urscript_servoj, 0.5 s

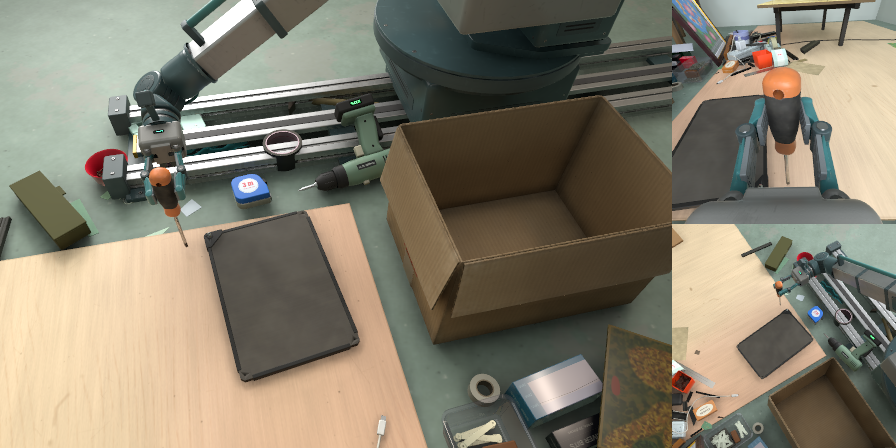R joints -7 59 126 126 89 -82 60, 656 301 174, -1 100 -9, 100 1 0, 32. Torso joints 66. Base. Camera 513 907 785, -14 -61 -78, -98 22 1
servoj([-0.1219, 1.0379, 0.126, 0.126, 1.5501, -1.4268, 1.0452])
rq_move(171)
set_torso([0.066])
set_base([0.000, 0.000, 0.0000])

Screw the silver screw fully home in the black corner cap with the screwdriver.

servoj([-0.1128, 1.0171, 0.131, 0.131, 1.5731, -1.4559, 1.0212])
rq_move(255)
set_base([0.000, 0.000, -0.0001])
